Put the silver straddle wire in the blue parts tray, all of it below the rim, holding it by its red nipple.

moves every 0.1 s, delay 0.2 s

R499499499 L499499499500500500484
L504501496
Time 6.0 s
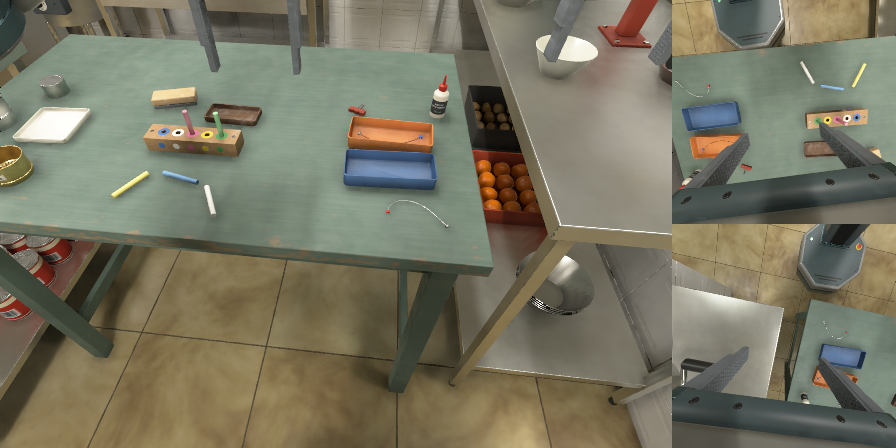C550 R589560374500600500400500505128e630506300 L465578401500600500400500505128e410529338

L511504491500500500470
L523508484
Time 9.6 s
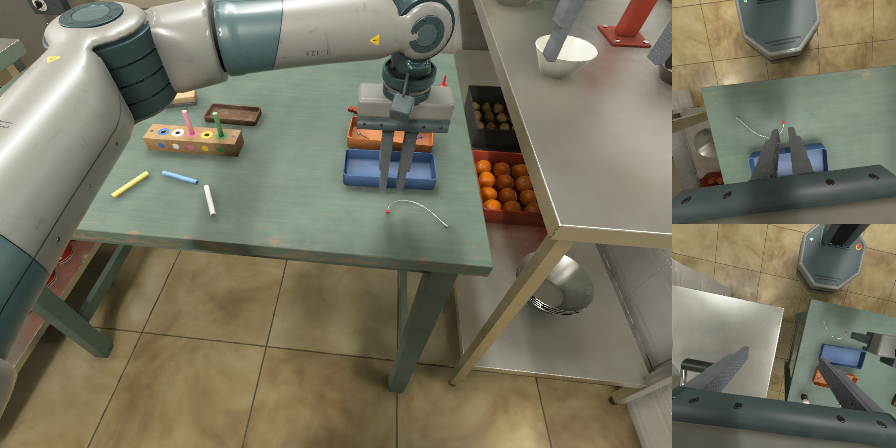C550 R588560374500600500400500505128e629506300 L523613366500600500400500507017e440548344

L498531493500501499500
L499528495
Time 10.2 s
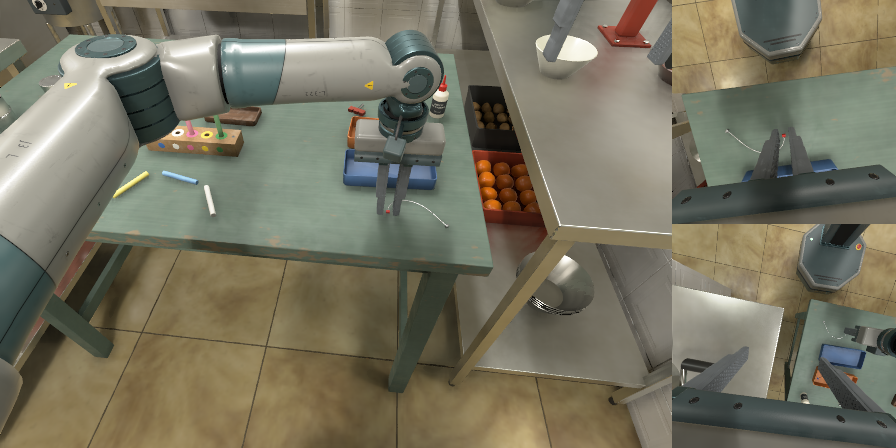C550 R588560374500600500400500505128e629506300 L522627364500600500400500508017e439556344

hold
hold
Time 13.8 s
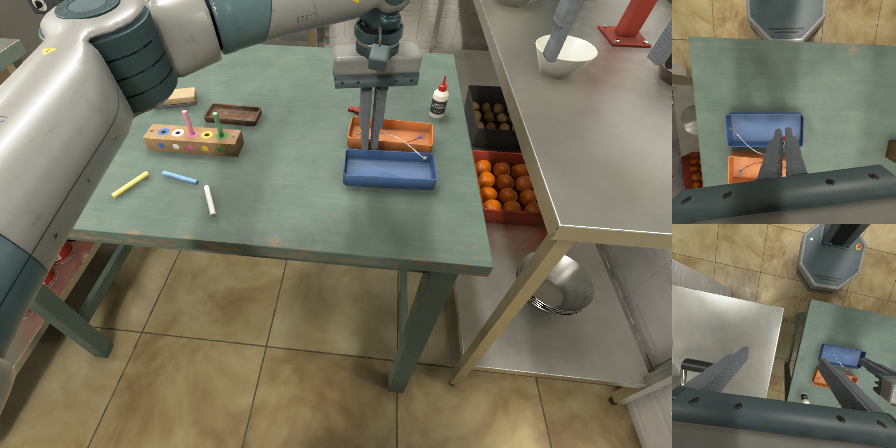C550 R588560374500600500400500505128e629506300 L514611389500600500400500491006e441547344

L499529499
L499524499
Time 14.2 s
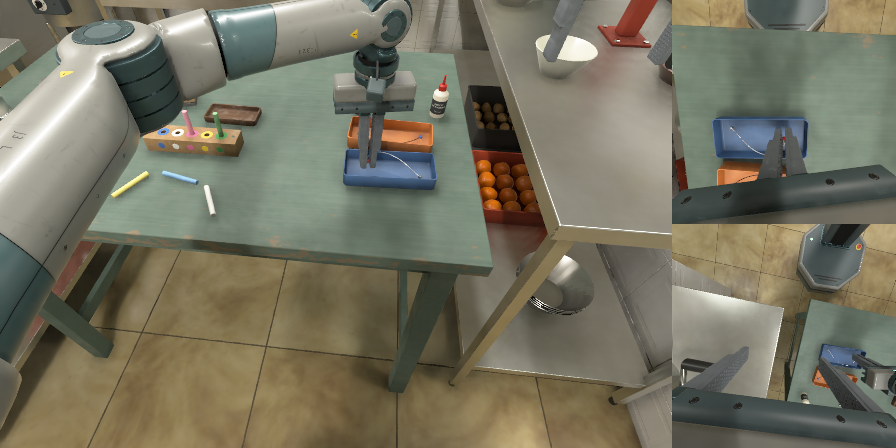C550 R588560374500600500400500505128e629506300 L514622389500600500400500491006e441553344

L499510499
L499506499
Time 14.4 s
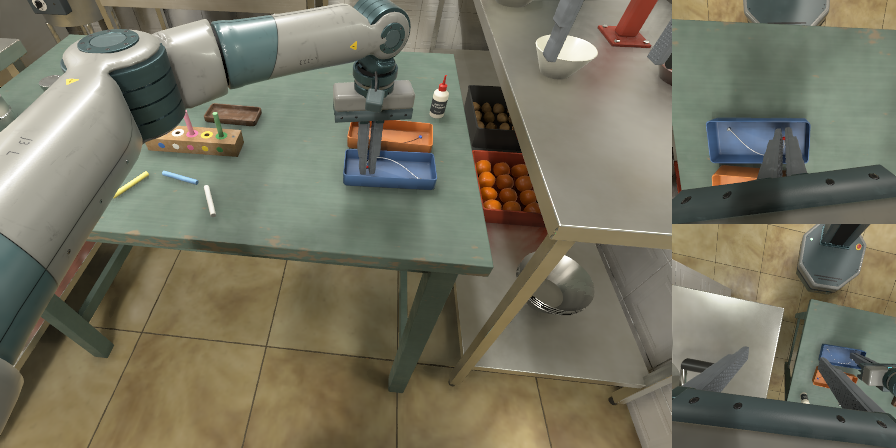C550 R588560374500600500400500505128e629506300 L514625389500600500400500491006e441555344

hold
hold
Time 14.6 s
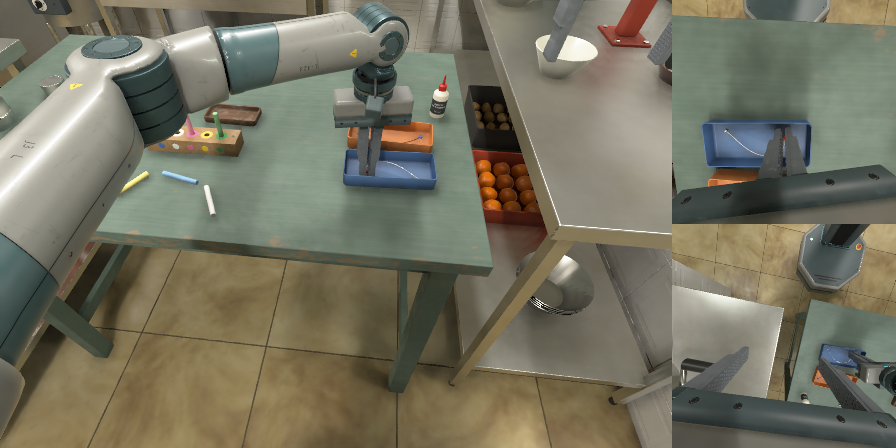C550 R588560374500600500400500505128e629506300 L514627389500600500400500491006e441556344

hold
L498499499500500500511
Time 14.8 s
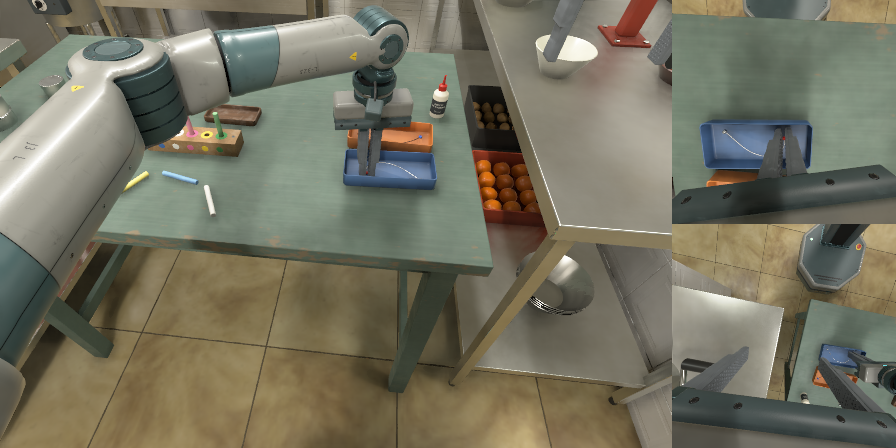C550 R588560374500600500400500505128e629506300 L514627389500600500400500492006e441556344

hold
hold
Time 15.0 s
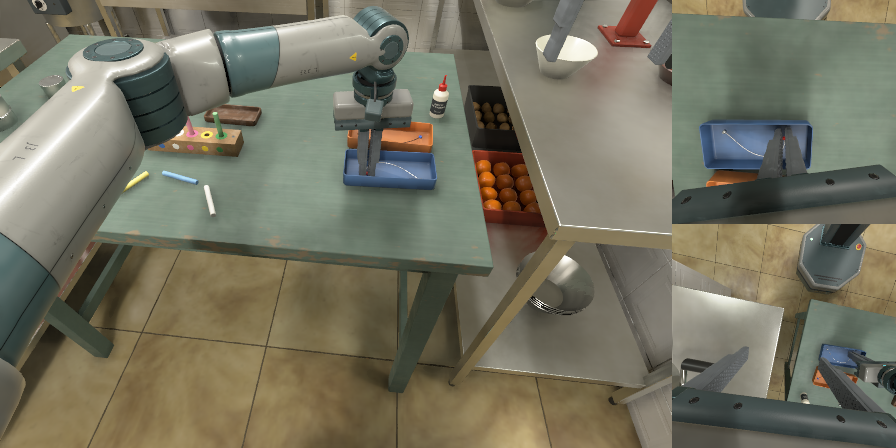C550 R588560374500600500400500505128e629506300 L514627389500600500400500492006e441556344

L499498499
L499497499
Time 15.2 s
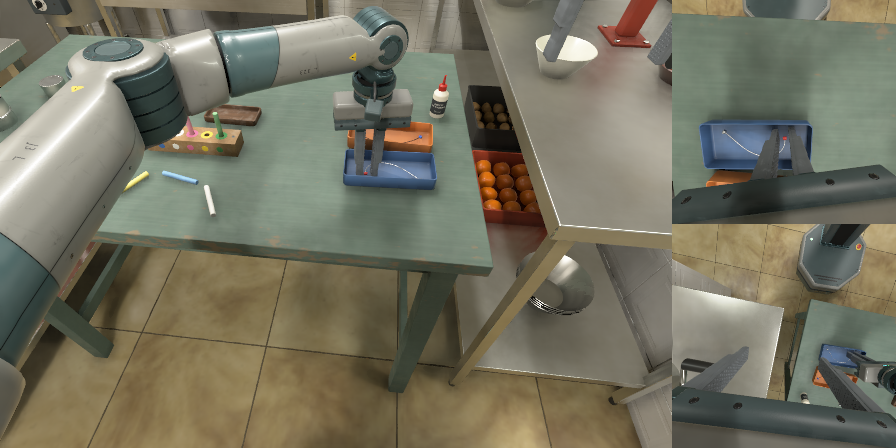C550 R588560374500600500400500505128e629506300 L513627389500600500400500492017e441556344

L500490499
L499480498
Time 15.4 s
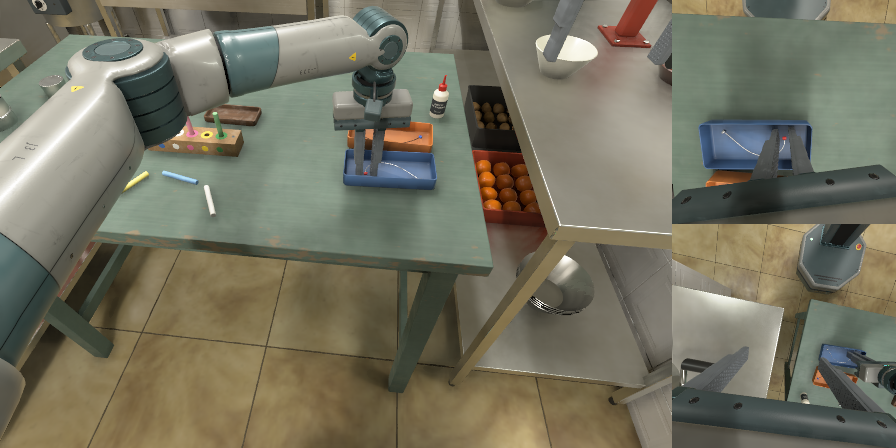C550 R588560374500600500400500505128e629506300 L513627389500600500400500491017e441556344

L499464498
L498451496
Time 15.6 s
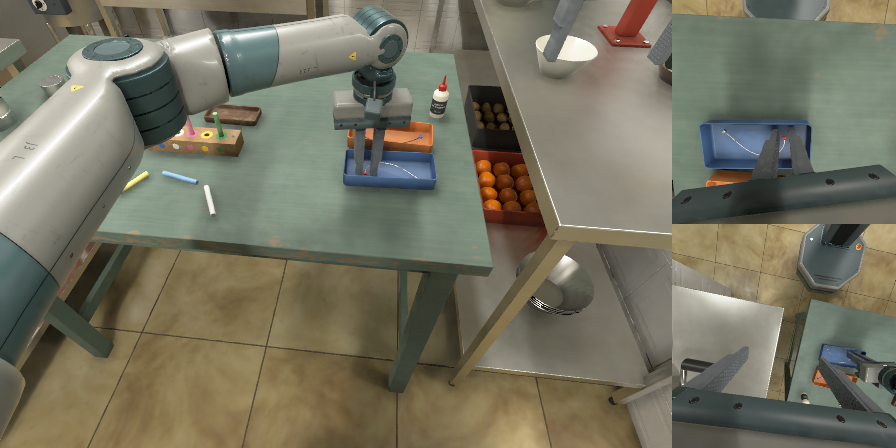C550 R588560374500600500400500505128e629506300 L514626389500600500400500491017e441555344

L496443491
L493443486500500500540
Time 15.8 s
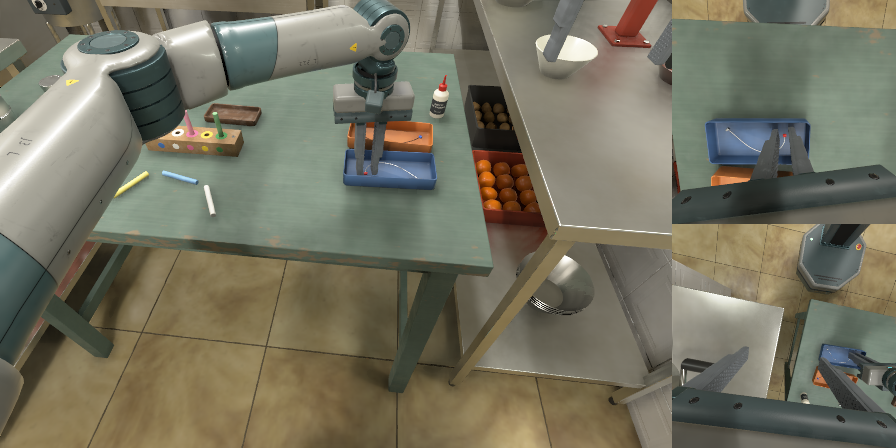C550 R588560374500600500400500505128e629506300 L513620388500600500400500492017e440551344

L491453484500500500540
L491465485500500500537
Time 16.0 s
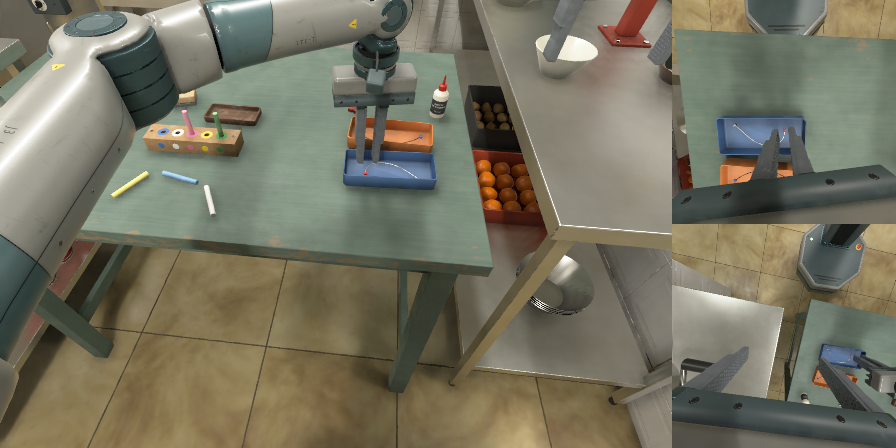C550 R588560374500600500400500505128e629506300 L513611387500600500400500491017e439545344

L494479490
L497490494
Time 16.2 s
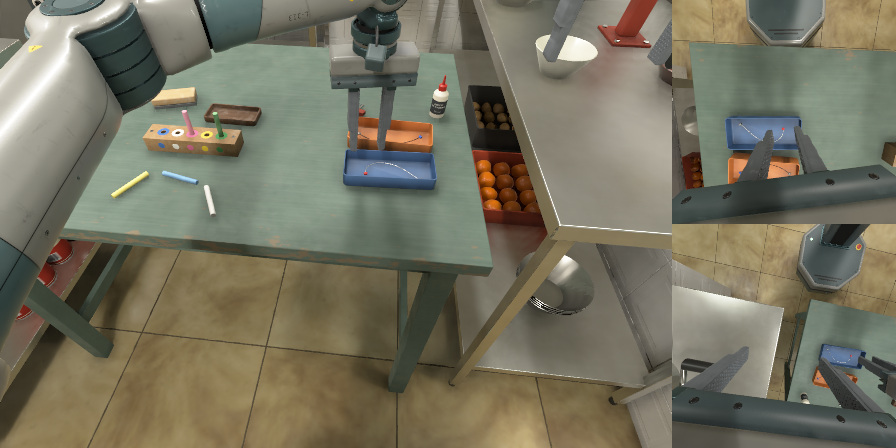C550 R588560374500600500400500505128e629506300 L512603385500600501400500491060e436542344

hold
hold
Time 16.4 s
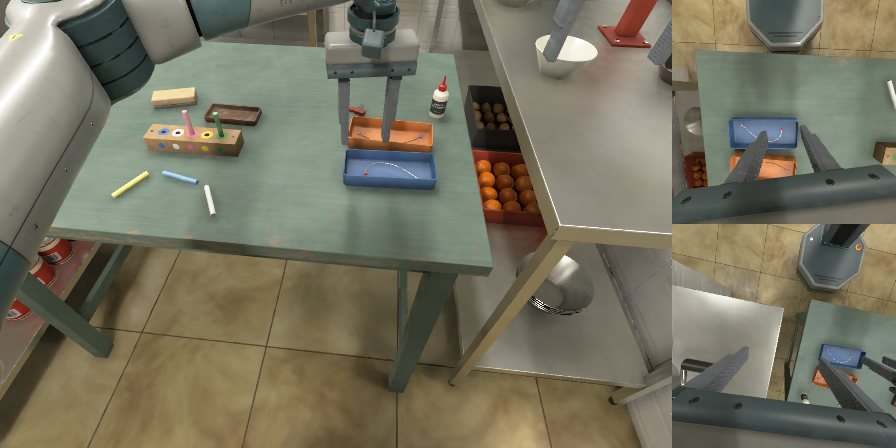C550 R588560374500600500400500505128e629506300 L511600383500600501400500492060e435540344

hold
hold
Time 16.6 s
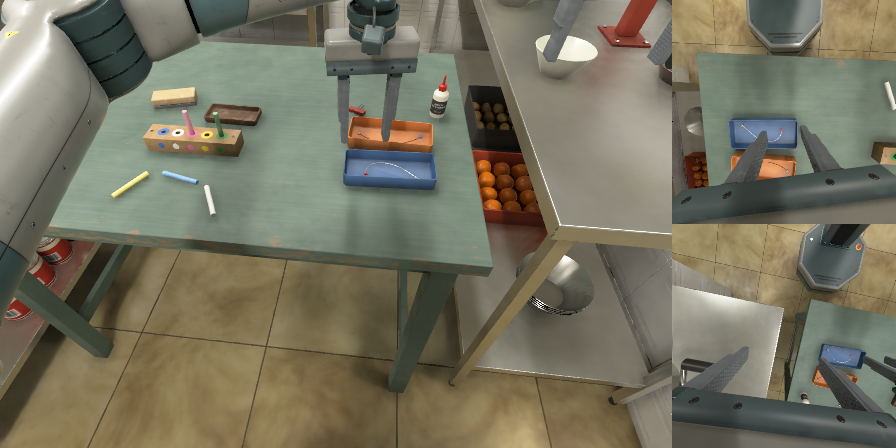C550 R588560374500600500400500505128e629506300 L511600383500600500400500492060e436540344

hold
hold
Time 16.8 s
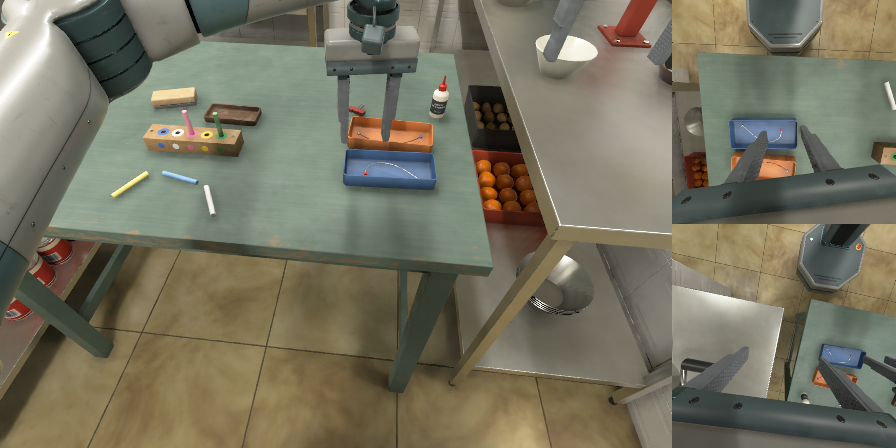C550 R588560374500600500400500505128e629506300 L511600383500600500400500492060e435540344

hold
hold
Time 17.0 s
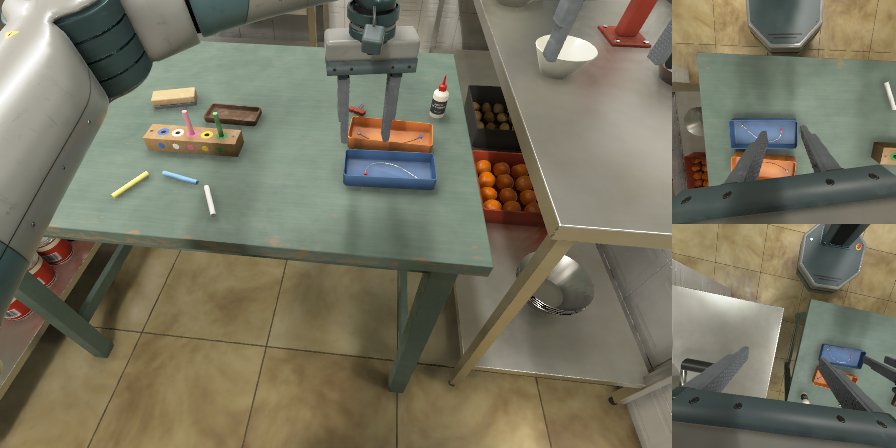C550 R588560374500600500400500505128e629506300 L511600383500600500400500492060e436540344

hold
hold
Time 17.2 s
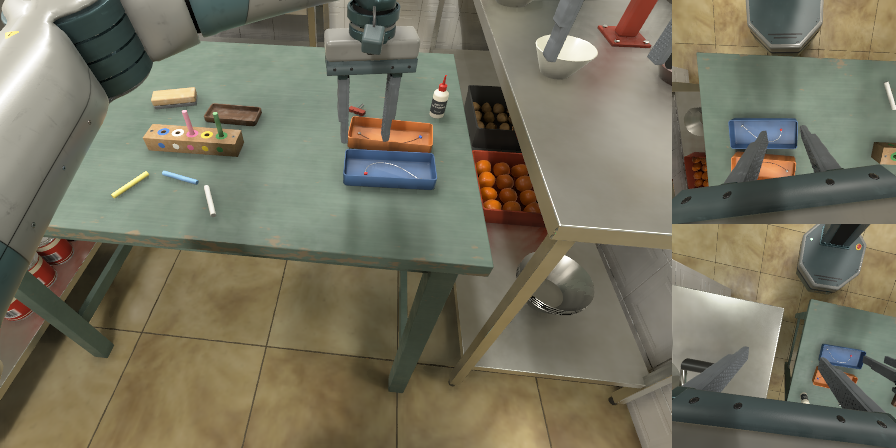C550 R588560374500600500400500505128e629506300 L511600383500600500400500492060e436540344

done
